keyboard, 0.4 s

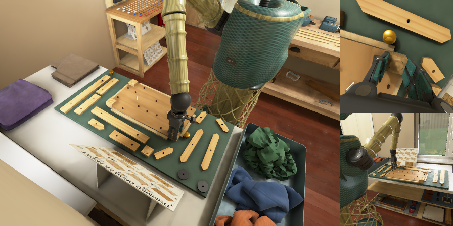R 81 758 519, 0 100 0, -49 -1 -87, 44. Base. Camera 825, 5 76 65, 100 -7 0

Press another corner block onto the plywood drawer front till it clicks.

> f10 x9
